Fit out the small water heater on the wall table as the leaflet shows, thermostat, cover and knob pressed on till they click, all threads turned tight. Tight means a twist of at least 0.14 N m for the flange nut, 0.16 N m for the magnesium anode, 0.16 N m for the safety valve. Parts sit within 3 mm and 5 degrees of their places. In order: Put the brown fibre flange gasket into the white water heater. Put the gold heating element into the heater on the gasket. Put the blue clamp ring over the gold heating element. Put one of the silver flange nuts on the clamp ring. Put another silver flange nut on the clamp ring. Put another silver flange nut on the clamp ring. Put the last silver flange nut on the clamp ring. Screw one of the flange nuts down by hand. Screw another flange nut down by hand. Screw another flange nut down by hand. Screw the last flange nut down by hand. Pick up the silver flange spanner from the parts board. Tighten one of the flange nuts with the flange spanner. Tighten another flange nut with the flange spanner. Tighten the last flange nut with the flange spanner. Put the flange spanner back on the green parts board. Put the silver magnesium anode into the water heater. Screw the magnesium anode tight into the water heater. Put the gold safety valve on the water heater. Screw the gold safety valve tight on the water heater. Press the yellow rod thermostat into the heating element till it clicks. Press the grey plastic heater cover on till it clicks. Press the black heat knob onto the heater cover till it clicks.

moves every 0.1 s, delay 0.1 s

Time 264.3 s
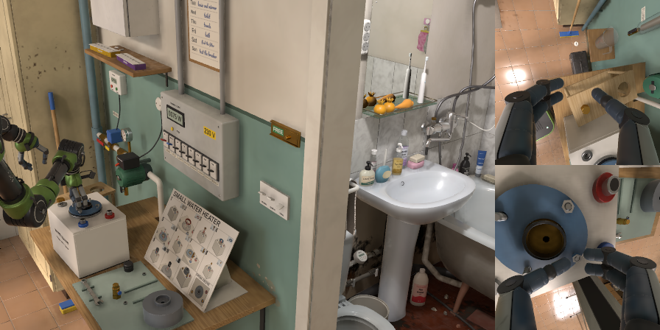C523 R346741703520595475555468423017t500482630i512516631m488517631e333699619 L283726772510594533591478535041t500530646i512472646m488471647e248708667

R535478482524505496500
R549485476527507495500
R562493471528510494500
R569500468528512495500
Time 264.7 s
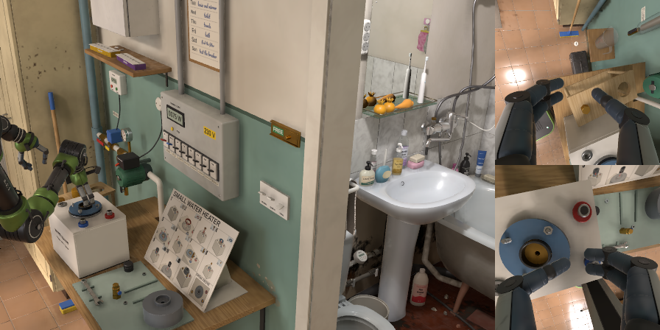C523 R357735699523597499549487414019t500482630i512517631m488518631e334704606 L283726772511594533591478535041t500530646i512472646m488471647e248708667

R569514468525514496500
R564529469521515498500
R557545473516516501500
R550557476511516504500
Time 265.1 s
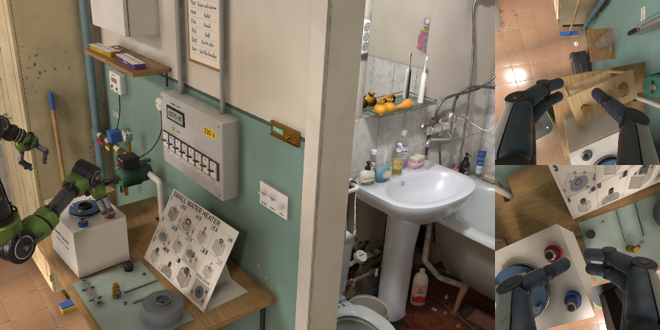C523 R379740690527594521535510407019t500482630i512517631m488518631e333709588 L283726772510594533591478535041t500530646i512472646m488471647e248708668

R546564480505517508500
R543568482500517511500
R541569485495516514500
R539568487491515516500
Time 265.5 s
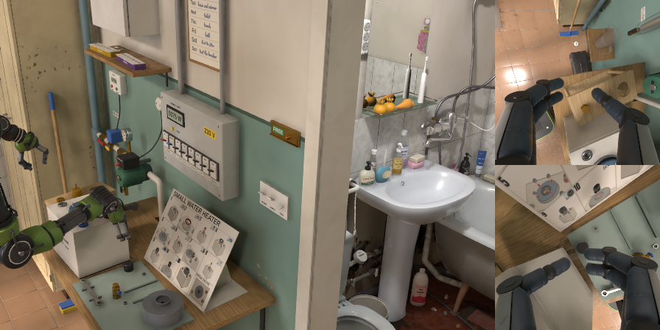C523 R394760684522595521516518403019t500482630i512517631m488518631e333709584 L283726772510594533591478535041t500530646i512472646m488471647e248708668

R533562490488513516500
R527555493488511515500
R518544495489508512500
R511533496491505509500
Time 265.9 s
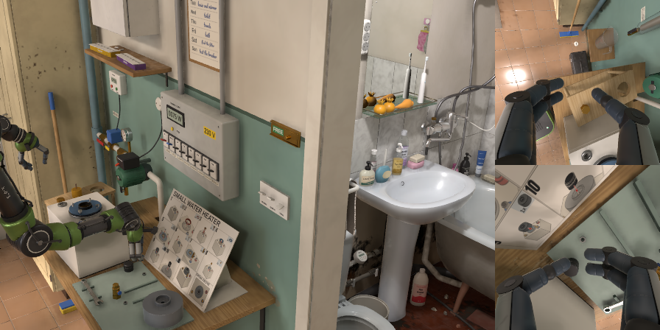C523 R404781681507600507500507400019t500482630i512517631m488518631e344706594 L283726772510594533591478535041t500530646i512472646m488471647e248708668

R505519496494503506500
R502509497
hold
hold
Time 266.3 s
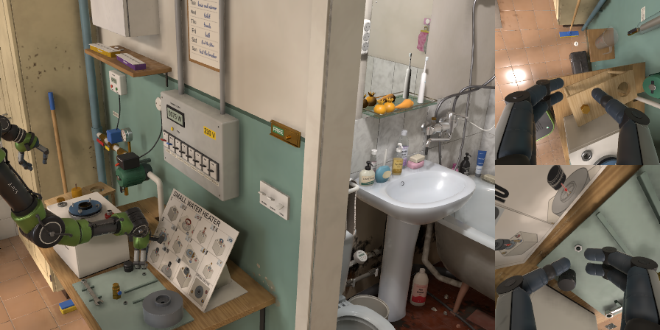C523 R406787680500600500496500400019t500482630i512517631m488518631e351703601 L283726772510594533591478535041t500530646i512472646m488471647e248708667

hold
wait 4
R499499500
hold
hold
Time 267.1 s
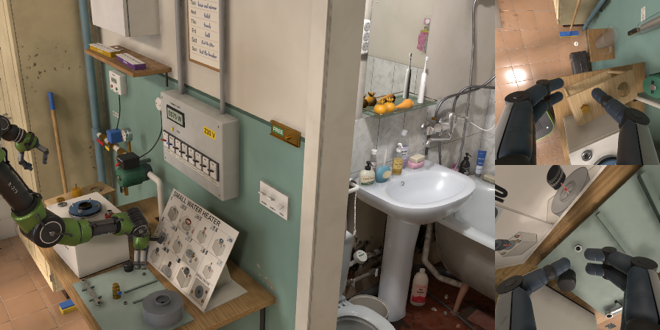C523 R406787680500600500496500400019t500482630i512517631m488518631e351703601 L283726772510594533591478535041t500530646i512472646m488471647e248708668

hold
R500508499
R500518500
R499525499
R499526499
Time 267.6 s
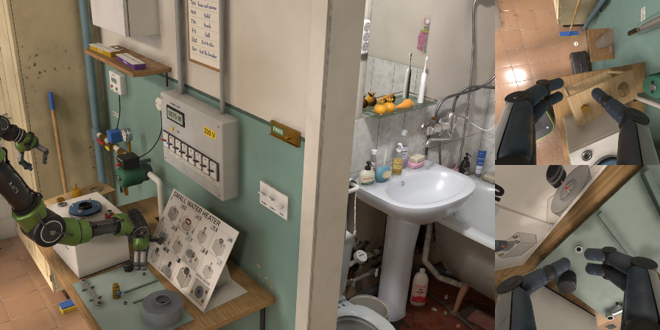C523 R406790681500600500497500400019t500482630i512517631m488518631e352702602 L283726772510594533591478535041t500530646i512472646m488471647e248708668

R499522499
R499516499
hold
hold
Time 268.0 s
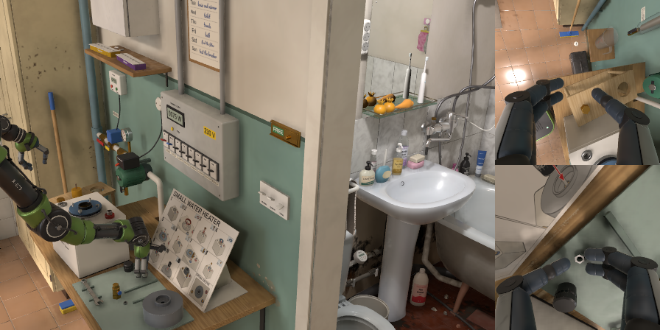C523 R406797681500600500496500400019t500482630i512517631m488518631e355700606 L283726772510594533591478535041t500530646i512472646m488471647e248708668

hold
Rt500499500
hold
hold
R500500499
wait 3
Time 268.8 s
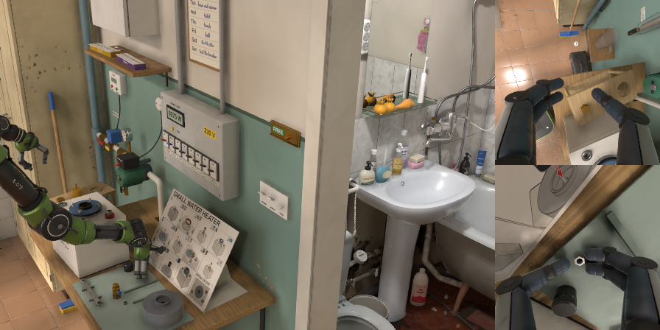C523 R406798681500600500496500400019t500482629i512517631m488518631e355700606 L283726772510594533591478535041t500530646i512472646m488471647e248708667

hold
R501500498t500503500i500496500m500496500
Rt500504500i500495500m500495500
Rt500505500i500495500m500495500
Rt500504501i500495500m500495500
Rt500504501i500495500m500495500
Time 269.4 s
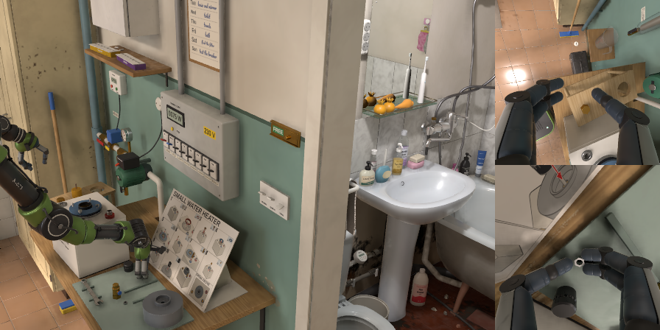C523 R406798681500600500496500400010t500486629i512513631m488513631e356700606 L283726772510594533591478535041t500530646i512472646m488471647e248708668

Rt500504501i500495500m500495500
Rt500505500i500495500m500495500
Rt500500499i500495500m500495500
Rt500501499i500499499m500499499
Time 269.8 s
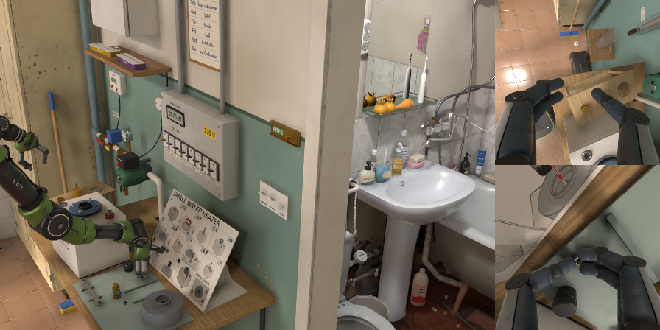C523 R406798680500600500496500400002t500489630i512508632m488509632e356700606 L283726772510594533591478535041t500530646i512472646m488471647e248708668

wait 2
R499500499
hold
R499498499
R499497499
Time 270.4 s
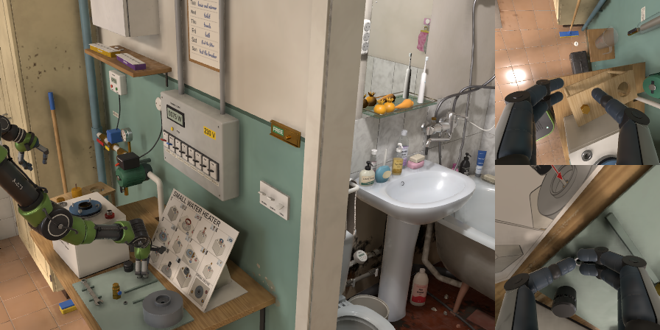C523 R406798680500600500496500400003t500489629i512508631m488509631e356700606 L283726772510594533591478535041t500530646i512472646m488471647e248708668

R499494499
R500491499
R500490499
R500489499m500498499
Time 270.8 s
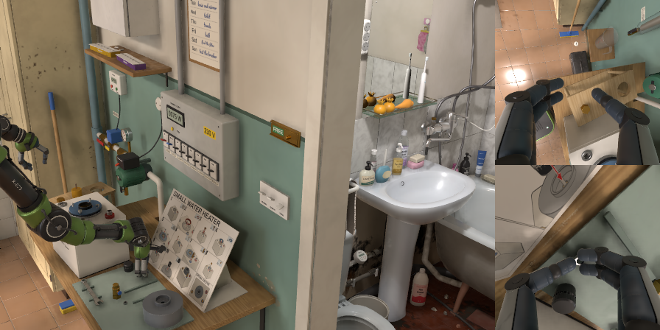C523 R406797680500600500497500400002t500490629i512508631m488509631e355700606 L283726772510594533591478535041t500530646i512472646m488471647e248708668

hold
R500495499
hold
hold
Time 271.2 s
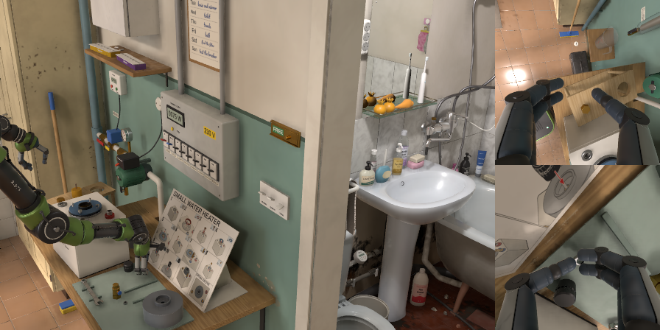C523 R406795680500600500496500400002t500490629i512508631m488509631e354701604 L283726772510594533591478535041t500530646i512472646m488471647e248708667

hold
R499499499
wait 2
R498496499501499499500
R497492500502499498500
R493484502504499497500
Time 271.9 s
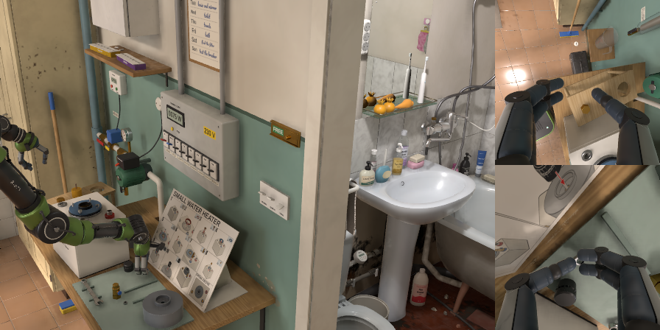C523 R406794680500600500497500400002t500490629i512508631m488509631e353701604 L283726772510594533591478535041t500530646i512472646m488471647e248708668

R489473503506499495500
R482457505510498492500
R477442506513496489500
R472431508514495488500
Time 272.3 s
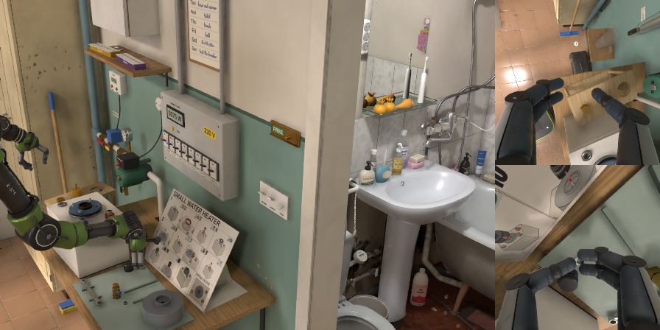C523 R404787682505600506498506400002t500490629i512508631m488509631e347705598 L283726772510594533591478535041t500530646i512472646m488471647e248708667

R470425509514494488500
R469424511512494489500
R468424513509493491500
R465425516506493494500
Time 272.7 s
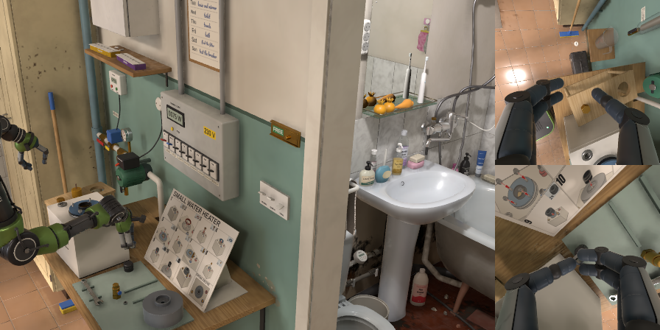C523 R395764685517596522506521402002t500490629i512508631m488508631e335709586 L283726772510594533591478535041t500530646i512472646m488471647e248708668

R462429519503493496500
R452443525499493499500
R442460530495493502500
R434476535491493505500
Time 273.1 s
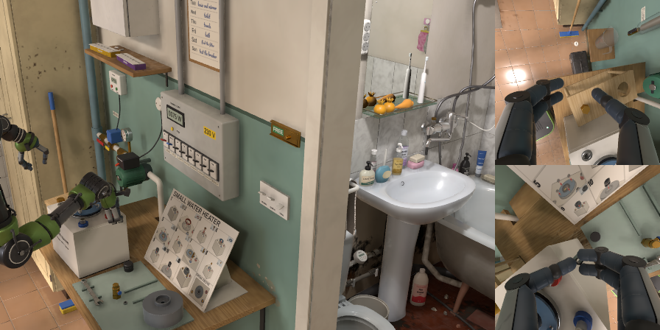C523 R383742691521594527515525404002t500490629i512508631m488508631e332709584 L283726772510594533591478535041t500530646i512472646m488471647e248708668

R430486536488493506500
R428491537484494507500
R428493537481494507500
R433493534480495507500
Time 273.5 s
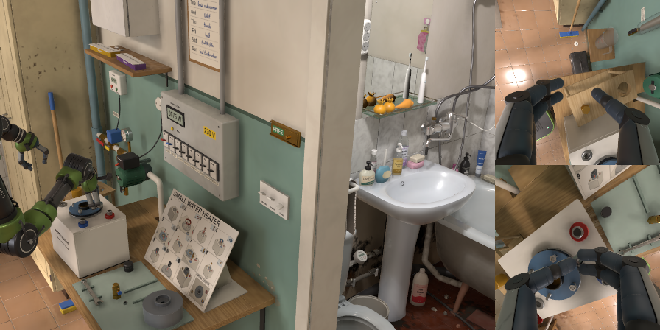C523 R361736702514597517521514403002t500490629i512508631m488508631e333707596 L283726772510594533591478535041t500530646i512472646m488471647e248708668

R441494530480496505500
R452497524481497504500
R462502519483498503500
R473508513486498502500
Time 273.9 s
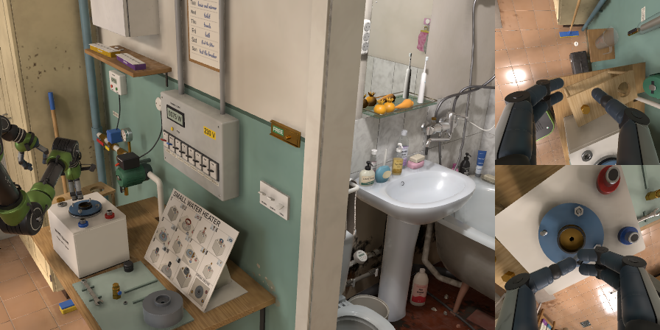C523 R341735713509600495525493404002t500490629i512508631m488508631e331701615 L283727772510594533591478535041t500530646i512472646m488471647e248708668

R483512507489499501500
R491510503493499501500
hold
hold
